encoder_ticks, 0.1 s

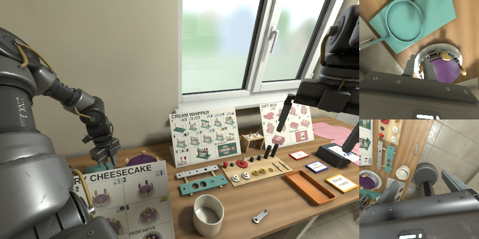R joints 150 -13 -144 73 -28 74 -170, 527 1 1168, 0 0 -100, 0 -100 0, 110. L joints -8 128 -38 119 -33 14 -140, 282 601 864, 0 -1 -100, 97 25 0, 22. Torso joints 634. Base. Camera 120 59 1358, 67 57 -47, 64 -77 0
3760,1899,411,2877,1725,2891,114,110,1954,3499,1619,3401,1671,2210,459,22,634,0,0,2048

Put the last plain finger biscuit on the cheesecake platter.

3760,1900,411,2878,1725,2890,113,110,2016,3492,1502,3339,1686,2247,422,22,634,0,0,2048
